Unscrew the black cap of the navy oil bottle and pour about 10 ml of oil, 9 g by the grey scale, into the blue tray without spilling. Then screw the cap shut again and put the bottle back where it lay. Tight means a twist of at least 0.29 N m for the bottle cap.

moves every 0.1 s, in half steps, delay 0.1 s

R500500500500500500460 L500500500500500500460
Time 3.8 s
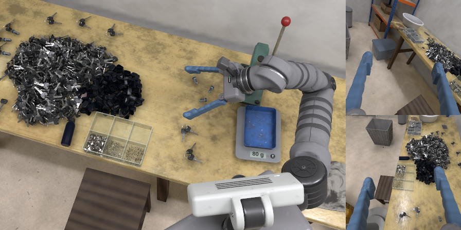C565 R516774399419558510504489599124e621796418 L372825289448528581578476558124e478839211

R494504511498500502460 L504504511498502500460
R483508527495500503460 L511512528494506501460
R466520553492504509460 L522522557488512500500
R450534574489506516465 L532532583482518501460
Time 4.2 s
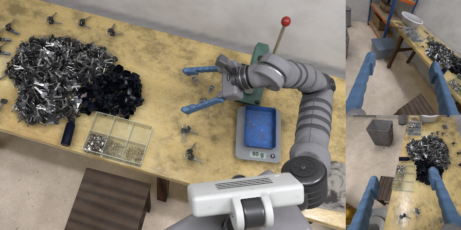C565 R514775402419558509504490599089e621798417 L373826292450530581579477557100e478839211

R441550587487512524500 L540540605478524500478
R443562589488516532500e492620446 L544544614475526502500
R449566580491520537500e493634430 L546546616475526502500
R459568568495520540500 L548546616475526502500
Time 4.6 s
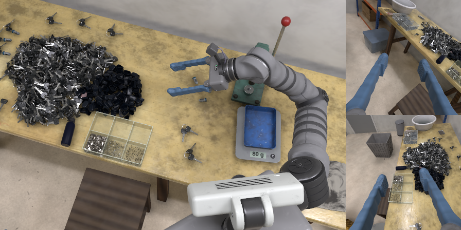C565 R505783416412546511511499599068e619811412 L379833309461540583586485548064e470837210

R470566553497522540500 L547546618473526501500
R482562543498522542500 L547546618473526501500
R492558533498522542500 L546546616473526501500
R501556527498520542500 L546546616473526501500
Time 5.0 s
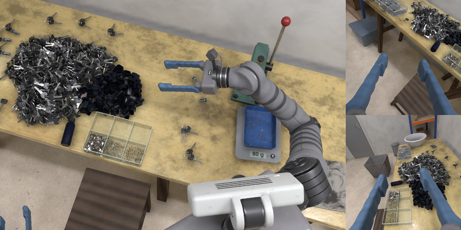C565 R500794425405525520522505597068e618834397 L387841330473552581593492536064e455834213

R508554522498520542500 L546546616474528499500
R514552521496518542500 L548546616474528499500e382472578
R519552520496516544500 L548546616475526502500
R523550518494514544500 L546546614475526502500
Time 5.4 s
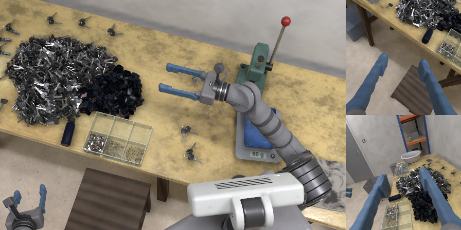C565 R501803429405502530530513595068e618851374 L395849350485564575598496522064e435829223

R529548520492514543500 L544546614475526502500
R535546523486514542500 L544544614473526501500e423490632
R537542529477514536500 L546544616473526501500e443504646
R537536533470514529500 L546544616475528502500e459512655
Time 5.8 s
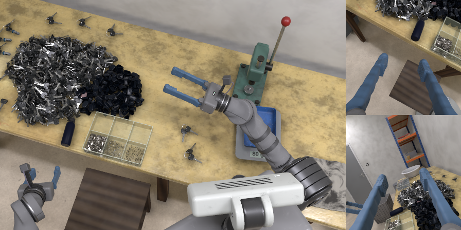C565 R506812432409480538532526591068e618858355 L403858369495575566600500508064e419826242

R531526530466514520500 L546544616475528502500e475512658
R524518525463514516500 L546542614475526502500
R519512518466514510500 L541536601477522502500
R514510515472514507500 L534528581484518501500
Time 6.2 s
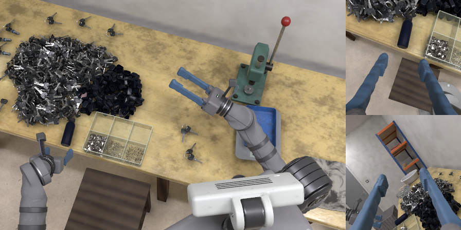C565 R511816437416478549534548581068e614861345 L410865389504584554600500492064e413828269

R510508510481512505500 L521518551490512500500
L511510526
hold
hold
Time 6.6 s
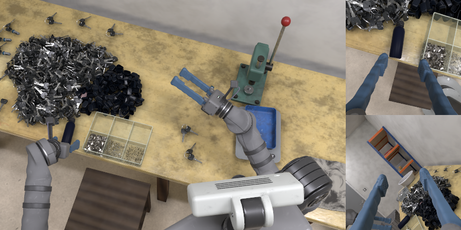C565 R512817439419481556538557573068e606863338 L414868397507587548599500485064e413827284

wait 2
R498496498
R489488494504496503500e506498511
R474474487506494509500e510496524
R457458478509490516500e517494540
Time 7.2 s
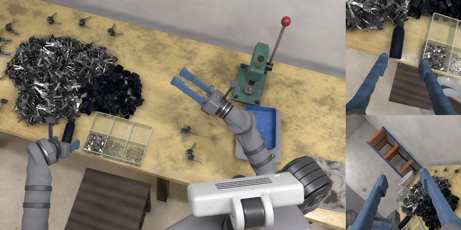C565 R512817438419481556537557573068e605864338 L414868398507587549599500485064e413827284

R445446468510486522500e519492552
R438440462509486526500e523488565
R436448460507486528500e529482576
R437464464501490527500e533476585
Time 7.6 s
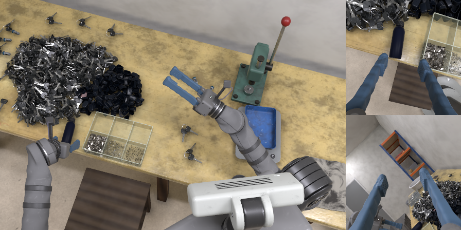C565 R503808434419469549526556579068e608862345 L414868398507587549599500485064e413827284

R444492473494494521500e538470590
R452522487485498514500e540464593
R461554501481504503500e541460589
R475584516477510492500e540458583
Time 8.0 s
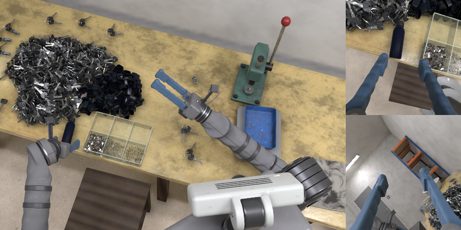C565 R493805429422458546514561578068e614858360 L414868398507587549599500485064e413827284

R487606524477516484500e537456574
R501616529478518478500e535458563
R511614528480520476500e531462554
R517600528484518475500e525468541
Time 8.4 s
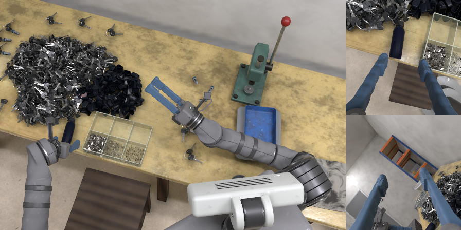C565 R490820432423470557523569568068e620851372 L414868398507587549599500485064e413827284

R516576521489514480500e519476530
R512548512492508486500e511484518
hold
R502508500
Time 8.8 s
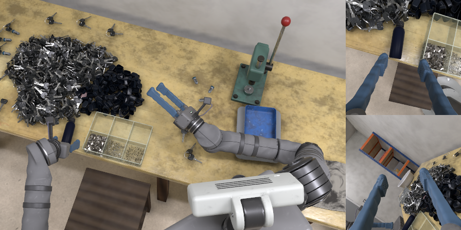C565 R493835436426483565537570561068e623847378 L414868398507587549599500485064e413827284

hold
hold
L494516509500500500497
L489532518
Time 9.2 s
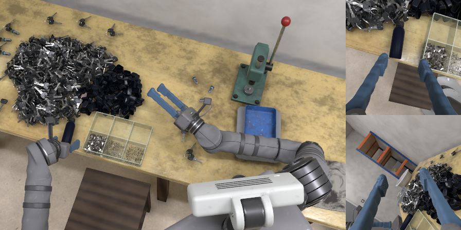C565 R493836436426485566538570560068e624846378 L414868398507587549599500485064e413827284

L482556529
L479568535
L482570533
L487560526
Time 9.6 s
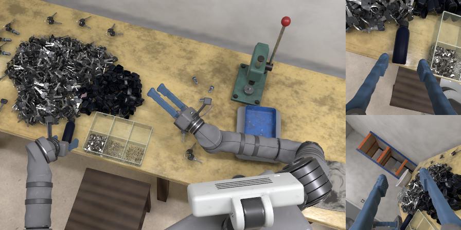C565 R493836436426485566538570560068e624846378 L411878402508587548599499485061e416829288

L493546515
L498536510
L499522504
hold
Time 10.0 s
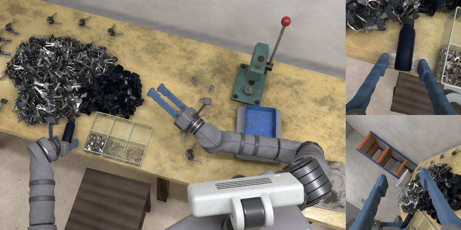C565 R493836436426485566538570560068e623846378 L410886405508587548599500485061e419832291

hold
L500500500
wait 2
L500500500500500500460
L500500500500500500460
L500500500500500500460
hold
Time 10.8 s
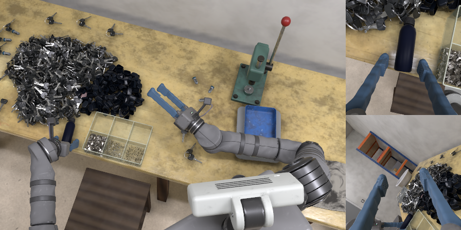C565 R493836436426485566538570560068e624846378 L410886405507587549599500485061e419833291

hold
L500500500500500500460
L500500500500500500490
L500500500500500500490
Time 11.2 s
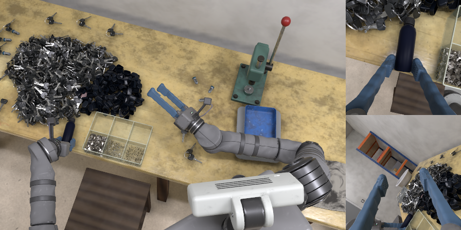C565 R493836436426485566538570560068e624846378 L410887405507587549599500485034e419833291

L500500500500500500490
hold
L500488500e502502500
L500468500
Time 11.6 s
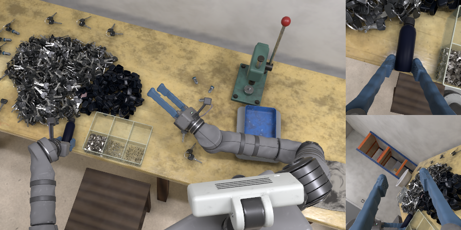C565 R493836436426485566538570560068e624846378 L410886405507587549599500485034e419833291

L500438500
L500406502e463456501
L507384505502502498500e455440502
L518372511505506497500e458440507
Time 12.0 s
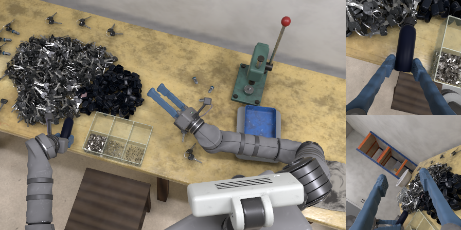C565 R493836436426485565538570560068e624846378 L410875406507587549599500485034e417830291

L539384521512512492500
L565406536518520489500
L585434548525526486500
L597456556529530485500
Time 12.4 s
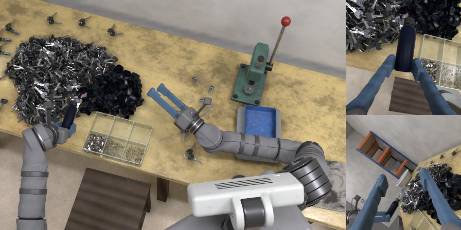C565 R493836436426485566538570560068e624846378 L417857410514583554597498478034e412822293

L601468559531530483500e536540527
L601474557532530481500e542544528
L601476557532530481500e545542533
L601476557531530483500e546538537
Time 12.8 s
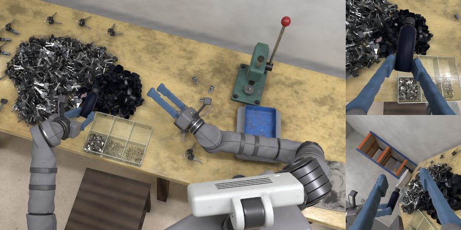C565 R493836436426485566538570560068e623846378 L434851419532570563591494460034e417827298

L601476557531528483500
L601476557530528483500
L600476555530528483500
L600476555531530483500
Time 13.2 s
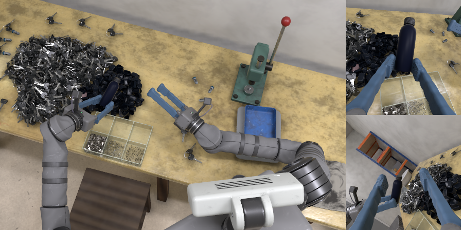C565 R493836436426485566538570560068e623846378 L452847429550555567582494444034e424833304

L600476555531530483500e559520556
L598476554531528483500e562516562
L589478549527524487500e557510557
L572482538522520490500
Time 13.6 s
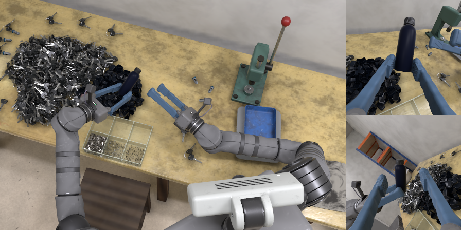C565 R493836436426485566539570560068e623846378 L468843439566537565571498429034e434836314

L550488525514514492500
L526494513507508495500
hold
hold
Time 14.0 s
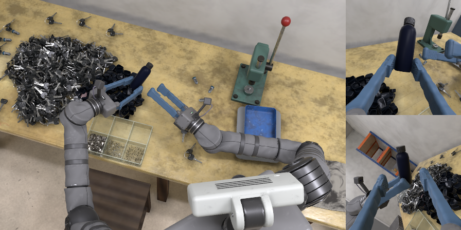C565 R493836436426485566538570560068e623846378 L477841443573529562565501424034e440836321

hold
R488498512
R473494526
R456490541
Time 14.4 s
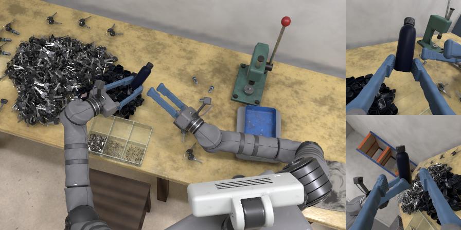C565 R491835437426485566538570560068e622847379 L477841443573529562565501424034e440836321

R446488549
R444488549
R449490544
R459492535
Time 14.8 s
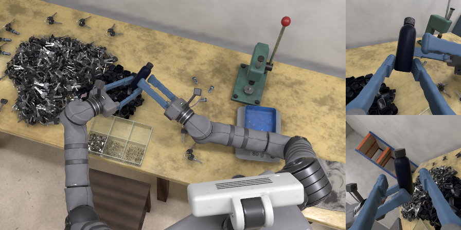C565 R483834445426484565538570560068e614847383 L477841443573529562565501424034e440836321

R471494525
R483496515
hold
hold
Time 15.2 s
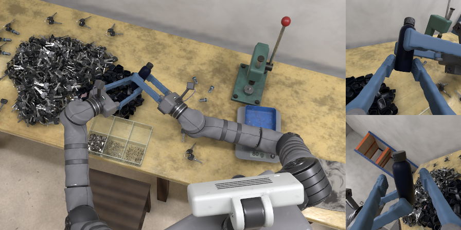C565 R479833449426485566538570560068e608846386 L477841443573529562565501424034e440836321

hold
R500500500500500500460
R500500500500500500460
R500500500500500500460
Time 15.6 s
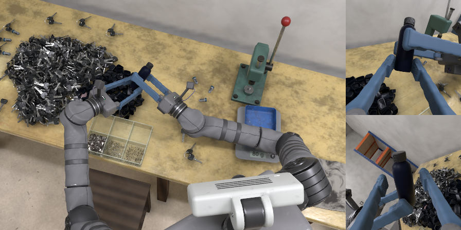C565 R478833449426485566538570560067e608846387 L477841443573529562565501424034e440836321

R500500500500500500460
R500500500500500500464
hold
hold
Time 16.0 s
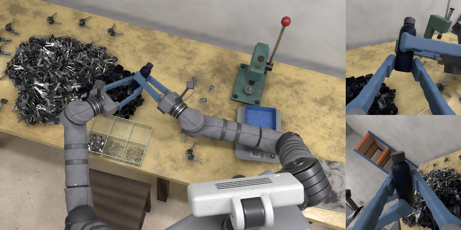C565 R478833449426485566539570560030e608846387 L477841443573529562565501424034e440836321

hold
hold
hold
L500500502500500500522
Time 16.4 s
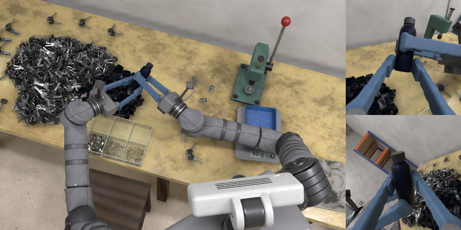C565 R478833449426485566539570560029e608846387 L477841443573529562565501424034e440836321

hold
hold
hold
hold
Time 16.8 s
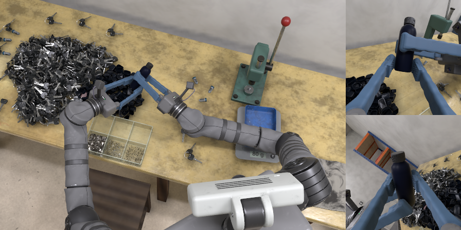C565 R478833449426485566538570560029e608846387 L476841443573529563565502424043e440836321

hold
R502502500502500498500 L495494493500500498500
R502502500503500496500 L485482483503500496500
R506504501505500495500 L467464468505502497500
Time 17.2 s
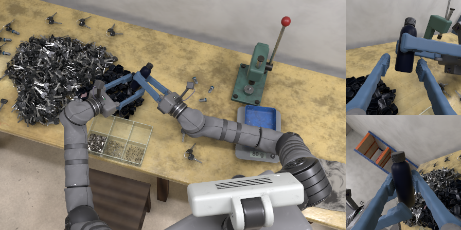C565 R479833449426485565539570560028e608846387 L476840443573528563565501424056e440836321

R508504503508500491500 L454448453507508497500
R511506504512502488500 L461448456508518499500
R515506505515502486500 L485464473509528504500
R517508505515502482500 L510480492511534508500
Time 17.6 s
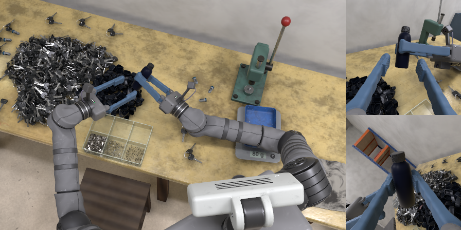C565 R480834449425485565543565563028e610845388 L470833436576525559561504420056e434835316

R519508506515500482500 L524492502510538510500
R518510503518500481500 L529494507512538512500
R519510506518500481500 L529496507512538512500
R517510505517500483500 L529494507514536515500
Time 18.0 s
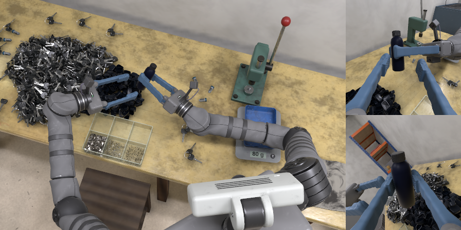C565 R483835450424487564549553569028e613842390 L473831436586526543542513410056e432826325

R519510506515500482500 L527494507516534515500
R518510503515500482500e523476518 L525494507517534517500
R519508506518502481500 L524494504517534517500
R517508505518502481500 L522494502519532520500
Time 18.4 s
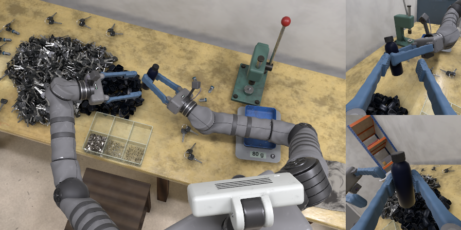C565 R486837451423489563554541573028e617839392 L478830437591531528521524405056e434815336

R519508506518502481500 L518494501519532520500
R520510504515500482500 L518492499521530520500
R520510504515500482500 L516492499521530520500
R519510506518500481500 L514492499520528522500
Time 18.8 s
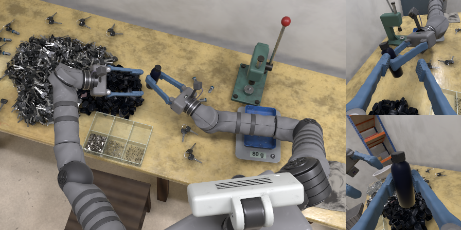C565 R490838452423491563559527576028e621835394 L481829437591538515500536407056e438804345

R517510505518500481500 L513494498522528522500
R519510506518502481500 L513494496522526524500
R518510503515502482500 L511494496524524525500
R520510504515502482500 L511496496524524525500
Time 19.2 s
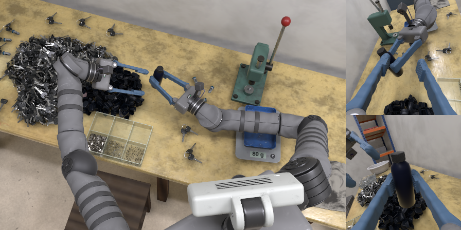C565 R493840452422493562561512578028e624832396 L484828437587549506480547414056e442796350

R519510506517500483500 L514500501526522523500
R519508506518500481500 L519506506526522523500
R519510506518500481500 L525510509526520525500
R517508505516500481500 L528512513526518525500
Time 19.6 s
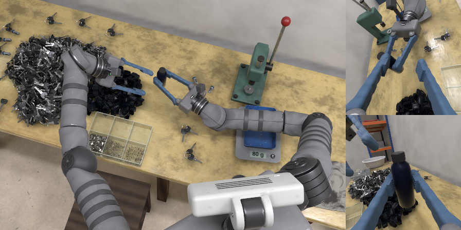C565 R496842453422495562562496578028e628828397 L487828437579561503460556428056e442792352

R519510506518502481500 L532512516528516525500
R517510505517502483500 L532510516530514526500e504510501
R520510504517502483500 L530508516530514526500
R519508506517500483500 L528506515530512526500
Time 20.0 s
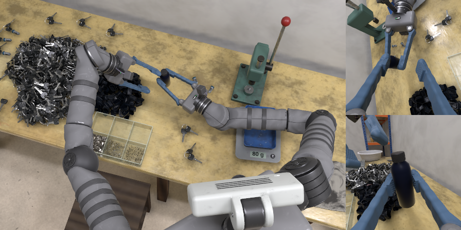C565 R499843454422497562562483577028e630826398 L492830440571570507447559440056e443792352

R519508506516500481500 L528504515530510526500
R517510505516500481500 L526504515529508528500
R519510506516502481500 L526502515529508528500
R520510504517502483500 L524500513529506528500
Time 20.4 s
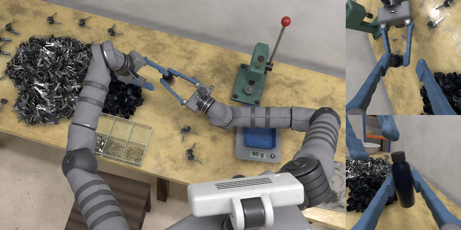C565 R502845455422500563559469574028e632823399 L496831442559579516434559454056e442794351

R520510504517500483500 L524498513529506528500
R517508505515500482500 L523496510529504528500
R515508505513500484500 L522492512529502530500
R511506504510502488500 L519488509526500527500
